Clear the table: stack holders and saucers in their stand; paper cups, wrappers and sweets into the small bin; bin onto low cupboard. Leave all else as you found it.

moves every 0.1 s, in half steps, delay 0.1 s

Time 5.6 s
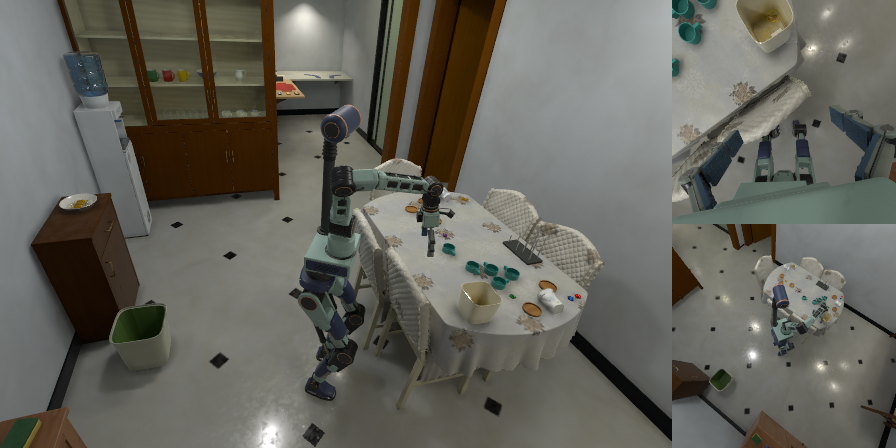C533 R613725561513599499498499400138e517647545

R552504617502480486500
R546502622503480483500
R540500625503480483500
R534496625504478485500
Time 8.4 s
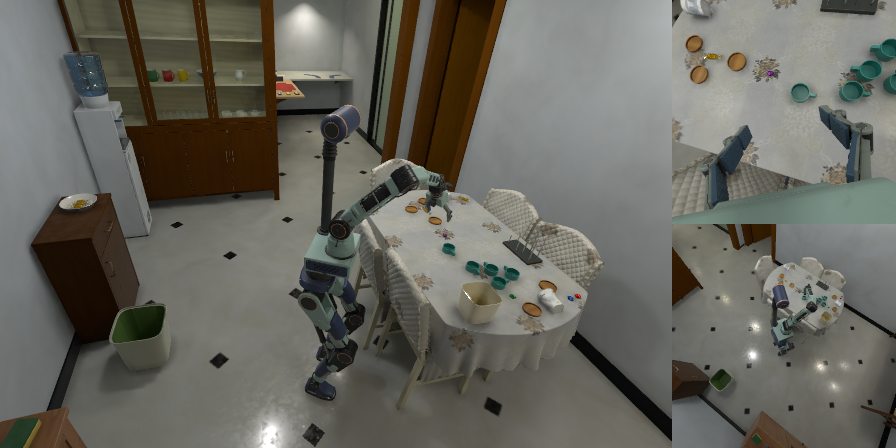C533 R656751664532589533572500430114e582659577

R577602519498476501491
R576602522498478501500
R575602520497478499494
R567596517499482498500
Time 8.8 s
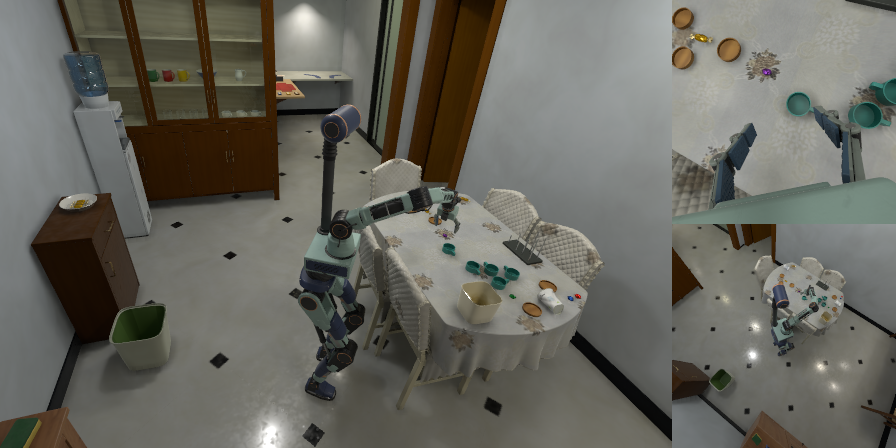C533 R672773669523590537583501445100e601683581

R554584512499486498500
R539568508499490498500
R524552504499494498500
R512534503
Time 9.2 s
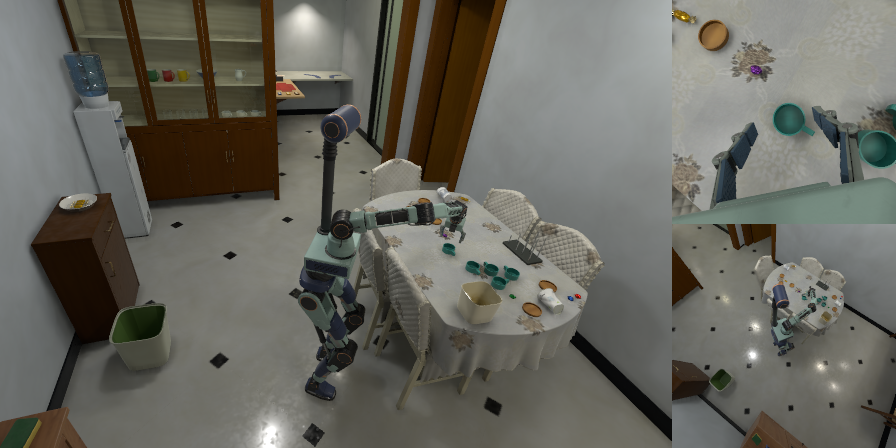C533 R684792672518591538589501455096e609704589

R505520502e504520500
R503510501
R501506497500500500500
hold
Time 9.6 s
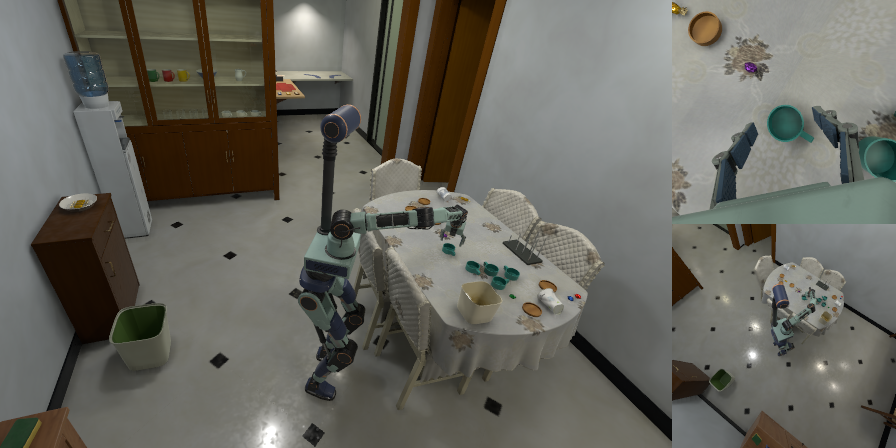C533 R685797673518591538590500456096e610709590

hold
hold
R500510500
R498522501
R498534501
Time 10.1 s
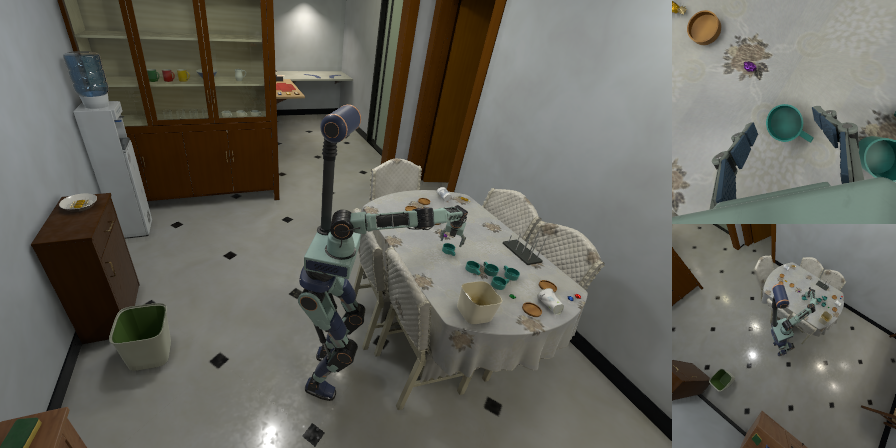C533 R685798673518591538590500456096e610710590

R496536502501500497500
R496532502
R498524501500500500471
R500516500
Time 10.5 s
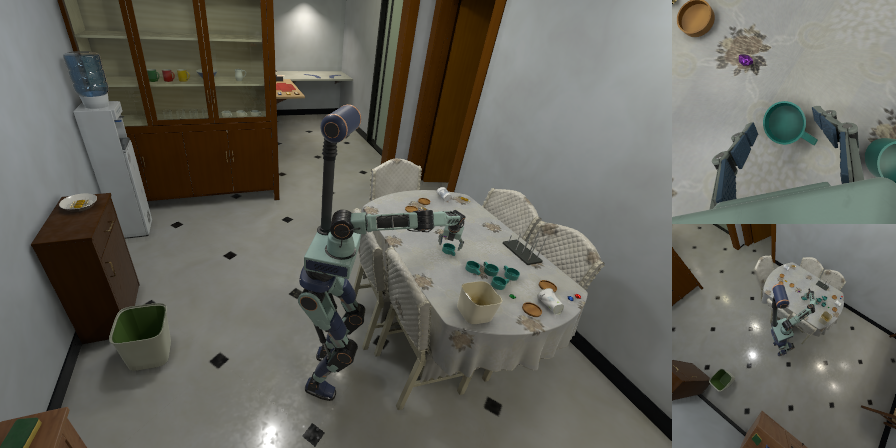C533 R685805673519590538590500456096e611713590

R500508500
hold
hold
hold
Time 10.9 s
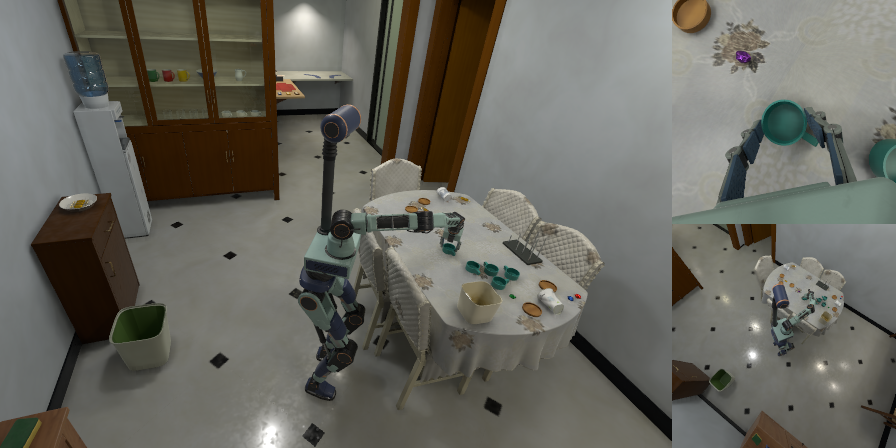C533 R685807673518591538590500457072e611714591

hold
R500500500500500500492
hold
hold
R502476495
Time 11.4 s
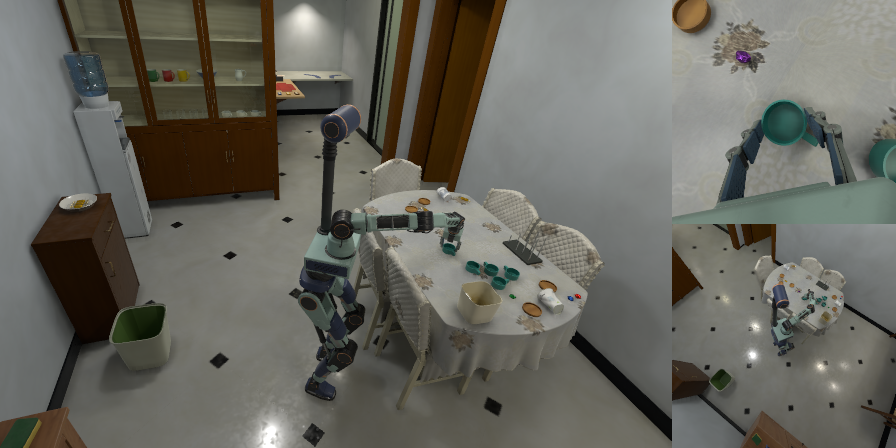C533 R685807673518591538590500457072e611714591

R508452488
R518438467
R530438446
R542446425
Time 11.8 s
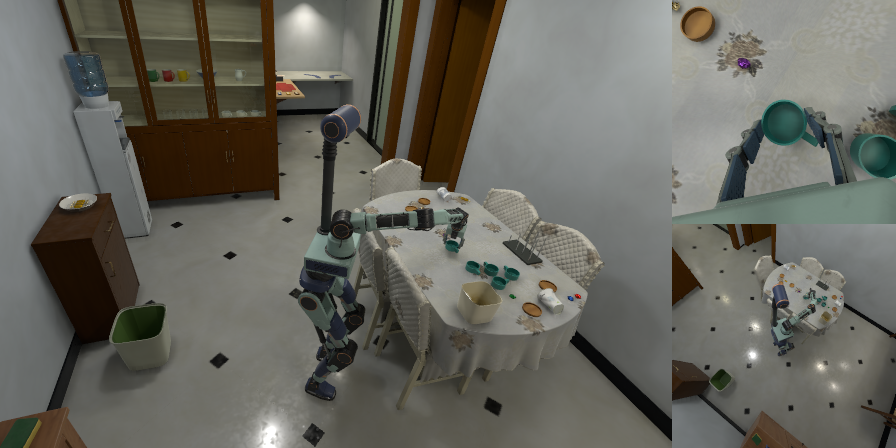C533 R687797668519591538590500456072e610709588

R552458412
R555466409
R555468404
R550474413
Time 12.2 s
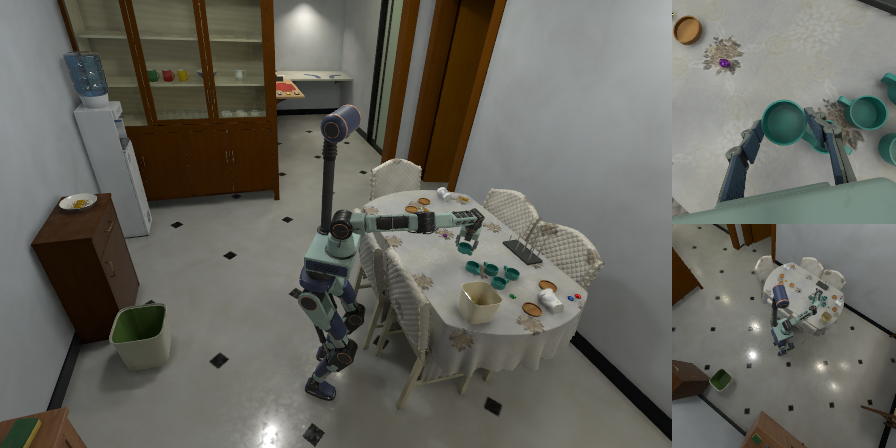C533 R699788649518591538590500457072e610709582

R545484422
R533500443
R522512461
R513518481499502498500
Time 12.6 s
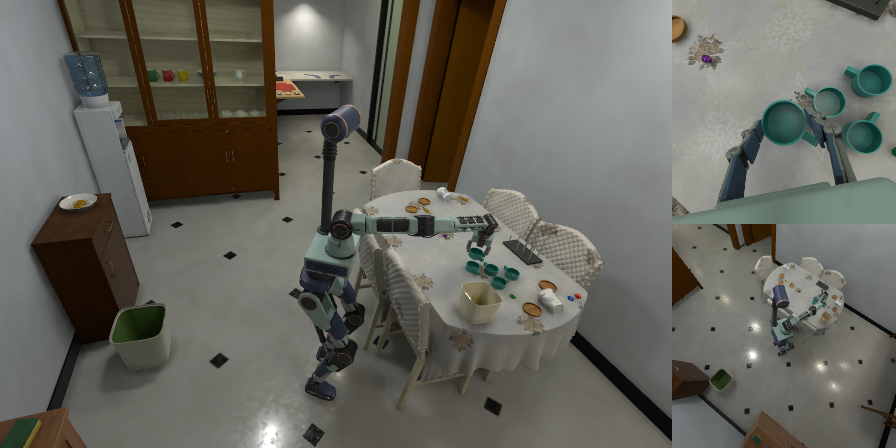C533 R707785634518590539590501457072e611714583

R506514493
R502508499
R500504500
R500502500
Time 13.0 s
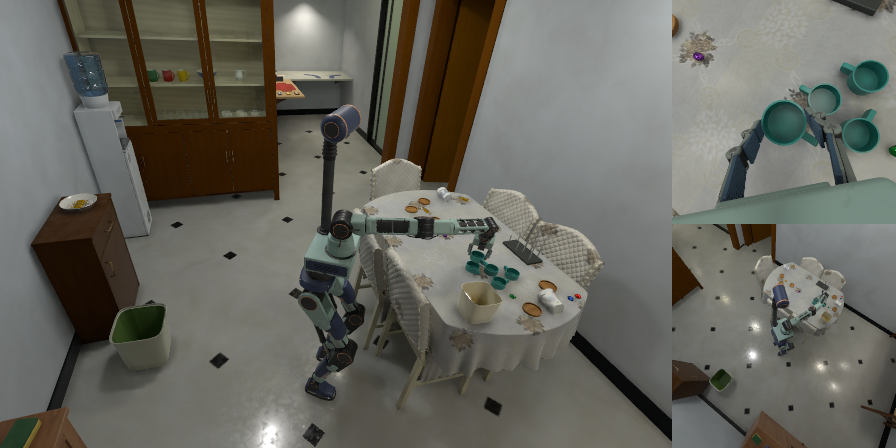C533 R709788633519590538590500456072e611717583

hold
hold
hold
R498514505
R495530509
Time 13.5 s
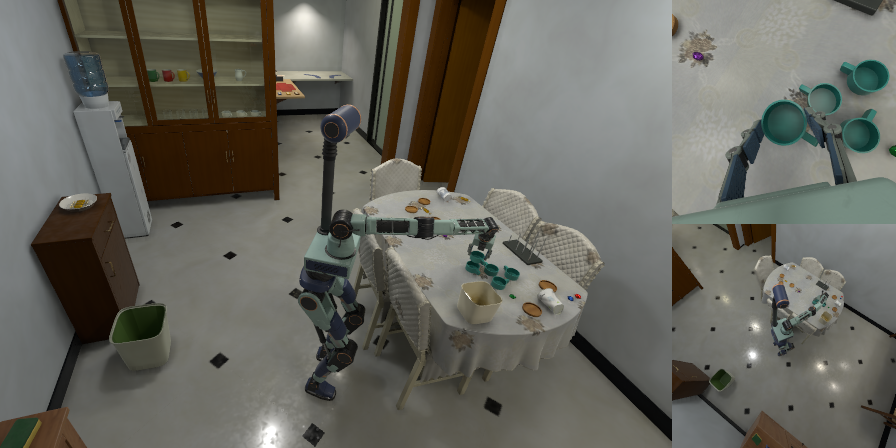C533 R709788633519590538590500456072e611717583

R496538506
R498536501e503526497
R498530501
R500522500
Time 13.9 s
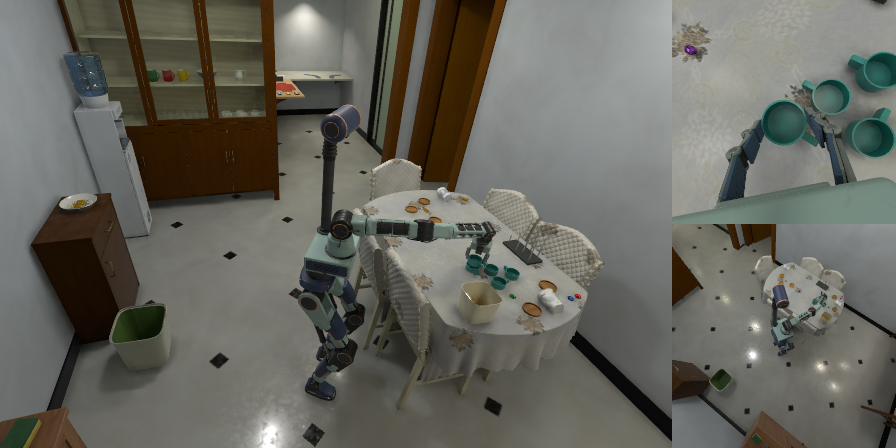C533 R708796634519590538590500456072e611721583

R500514500
R500510500
hold
hold
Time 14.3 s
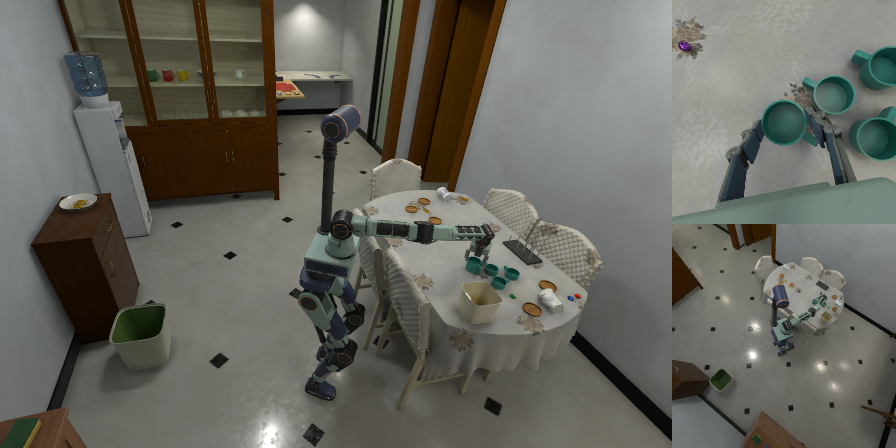C533 R708799634519590538590500456072e611723583

R500500500500500500510
hold
hold
hold
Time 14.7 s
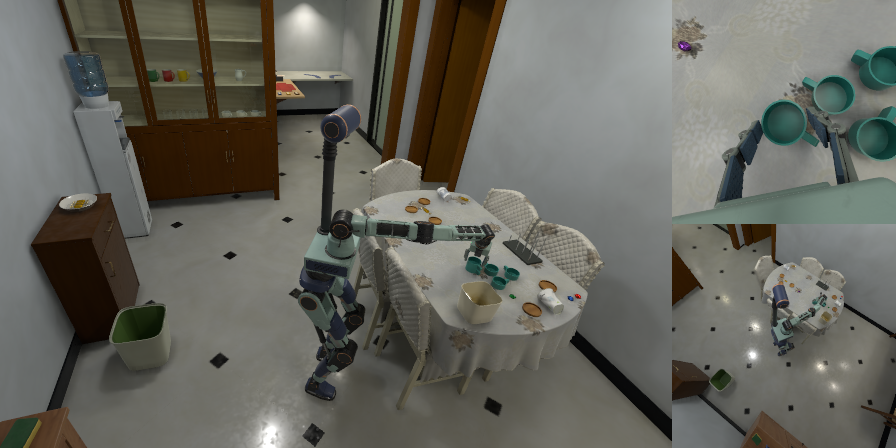C533 R708799634519590538590500456081e611723583

hold
hold
R496466495500502500500
R490430489498506501506
R476404472498514501500
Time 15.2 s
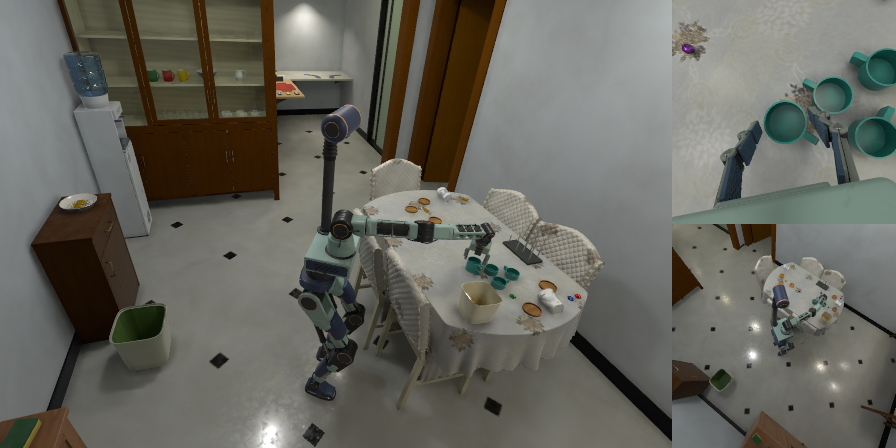C533 R707794633520590538589500455082e611721581

R456402458499524503509
R442406441499532503500
R432418434499536503507
R426424431499538503500e422386432
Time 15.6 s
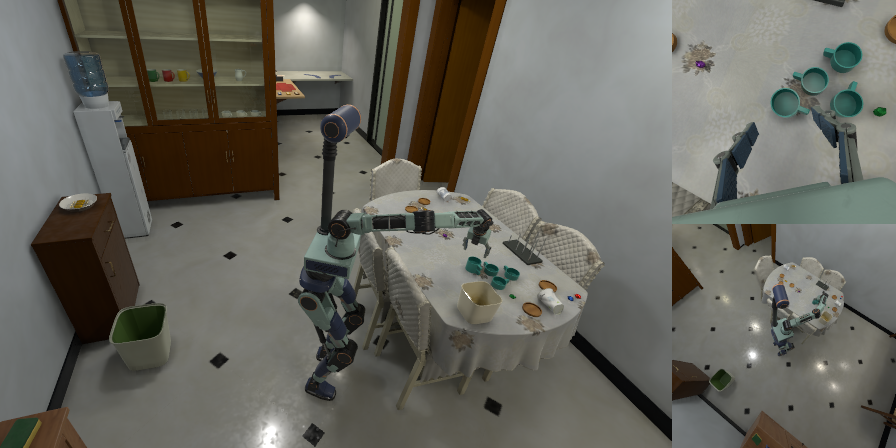C533 R697775623526591532579499438095e604698565

R425424429500540504508e419396449
R427426428500540504500e414400467
R430426429498538505508e413406483
R428424430498538505500e409412494
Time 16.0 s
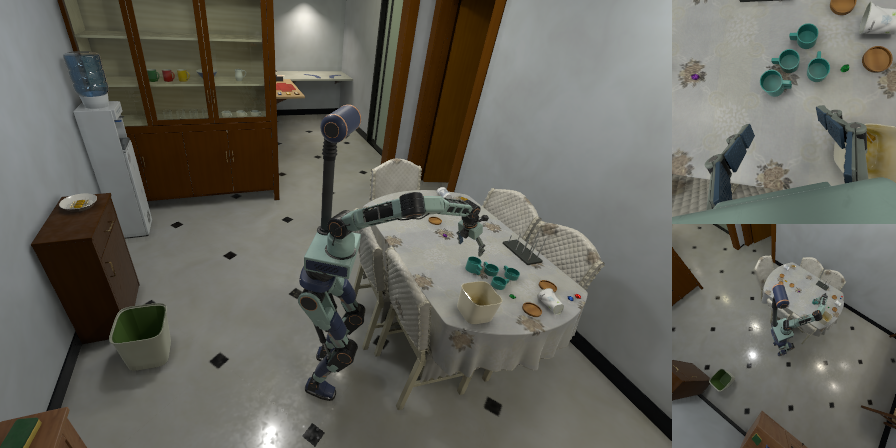C533 R682759607534592522556499417108e585673553

R427422428500540504507
R428426430500538504500
R430424431501538506507
R430424429501540506500
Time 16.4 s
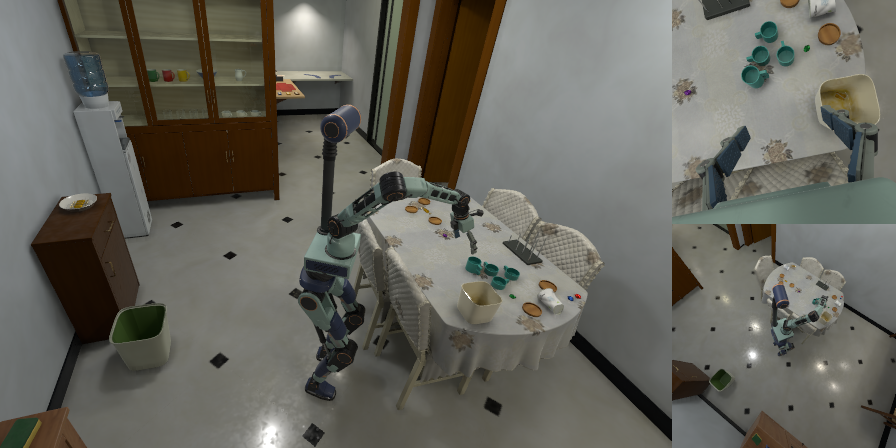C533 R666742591537592511529500404120e564654553

R428424430498540505508
R428424430500540504500e410452548
R429424432500538504506e417460554
R437432435500534504500e432468562
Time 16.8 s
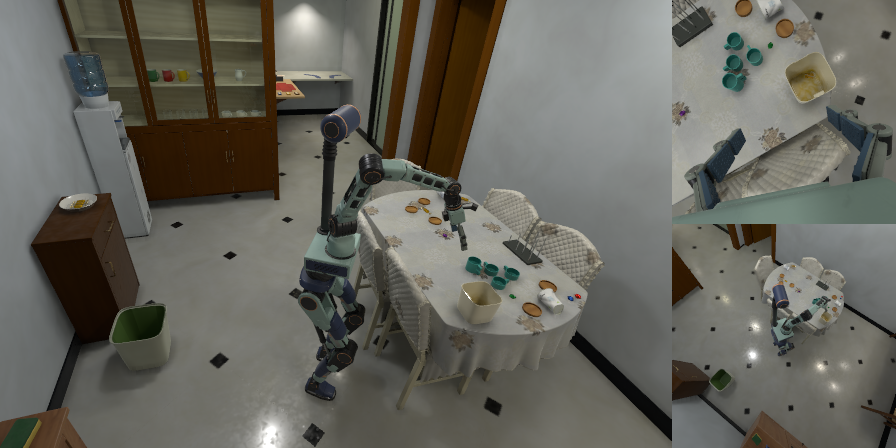C533 R650726575536593500499500400133e543642562

R448444449500528504500
R464462466500520504500
R479474479501512502500
R490484489501506502500
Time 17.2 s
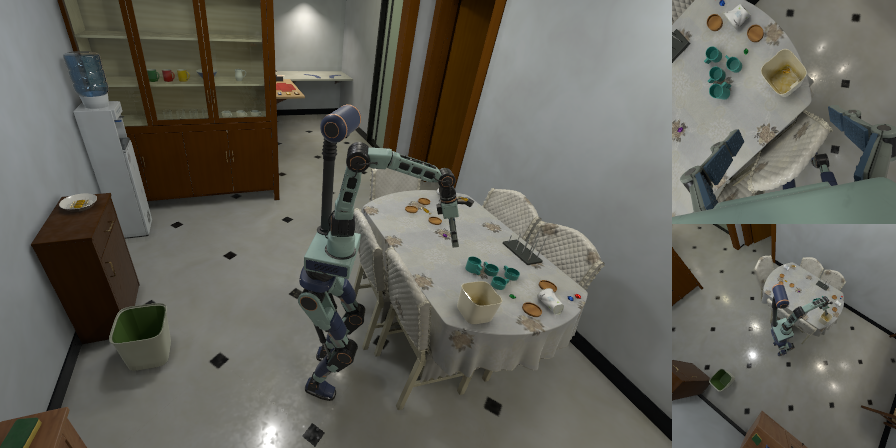C533 R640716565534594493480500402136e531636575

R493492494
hold
hold
hold
hold
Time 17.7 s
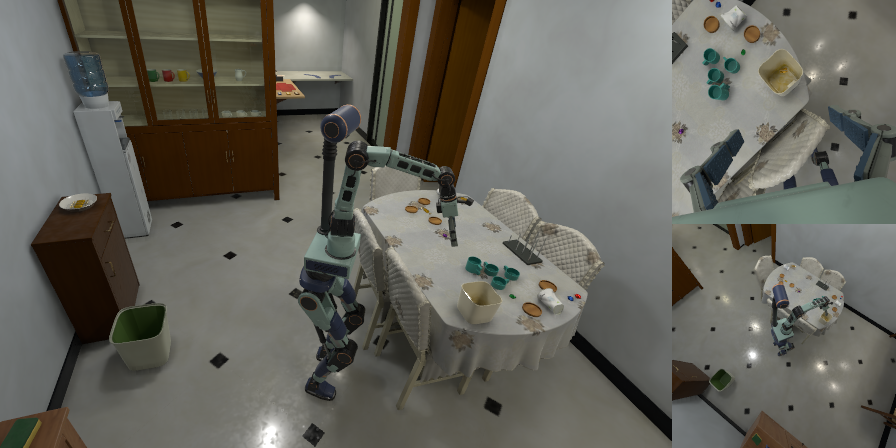C533 R639714564533594493478500402136e530636578

B499501500
B498502500
B496505500
B493508500
B491510499
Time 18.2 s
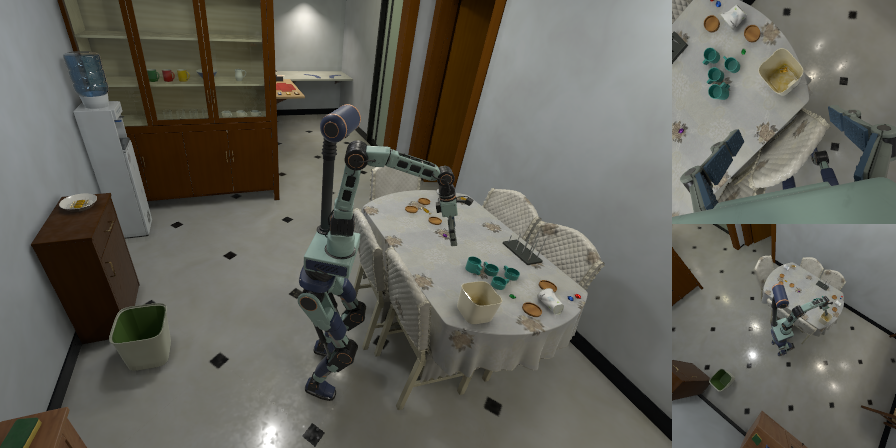C533 R638714565533594493479500402136e529636579

B489512499
B487515499
B484518500
B482520500
